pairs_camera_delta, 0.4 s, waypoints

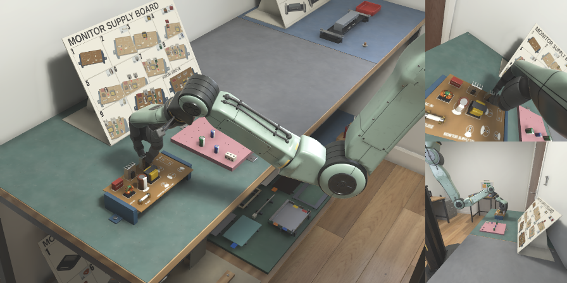R -160 30 1295, -12 77 62, -73 -50 47, 0, tips 20 44 148, 21 70 150, 8 54 76, -13 52 67. Camera 876, 6 -80 -59

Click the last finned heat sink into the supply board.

position x=+0 y=+9 z=+6 rotation rx=+0.0 ry=+0.0 rz=-0.1 grip=+1 thumb thumb_x=+4 thumb_y=+21 thumb_z=-8 index index_x=+3 index_y=-19 index_z=-8 middle middle_x=+0 middle_y=+0 middle_z=+0 ring ring_x=+0 ring_y=+0 ring_z=+0
